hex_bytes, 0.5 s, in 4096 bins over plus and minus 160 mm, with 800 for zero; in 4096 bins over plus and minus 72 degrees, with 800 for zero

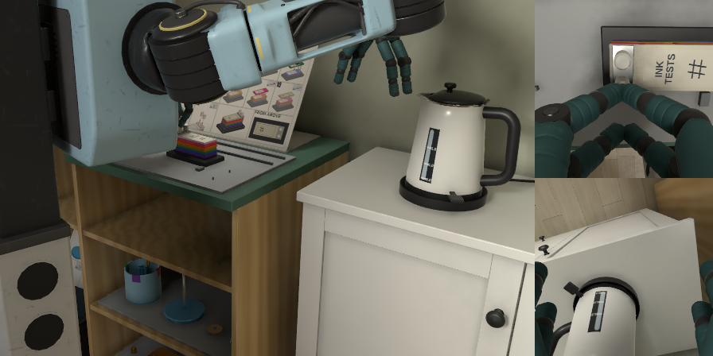R 197 202 1072, 0 100 0, -65 0 76, 112, tips 19 -66 131, 19 66 131, -19 66 131, -19 -66 131. L -214 367 1357, 1 100 2, 79 0 -61, 0, tips 19 5 131, 19 -7 131, -19 -6 131, -19 6 131. Base. Camera 463, 1 35 94, 100 -2 0

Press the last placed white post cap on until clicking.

7F58108038008008000008008008008008008008008008008008008008F07F872B800800800FFF800800800800800800800800800800800800800800800
